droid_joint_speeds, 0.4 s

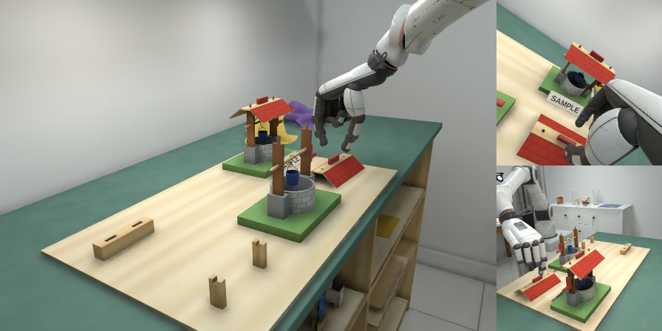R joints 61 38 69 23 62 -86, 523 -578 93, 5 -1 -100, 98 -18 5, 22, tips 21 36 177, 22 96 179, 9 62 105, -14 58 94, -30 56 85. Torso joints 432. Base. Camera 211 282 361, 51 -79 -34, -84 -54 -2

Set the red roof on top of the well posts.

[0.00, 0.01, 0.02, 0.02, -0.03, -0.01, 0.88, 0.000, 0.014, 0.000, 0.000, -0.017, 0.000, 0.000, 0.000, 0.000, 0.000, 0.000, 0.000, 0.000, 0.000, 0.000, 0.000, 0.000, 0.000, 0.000]
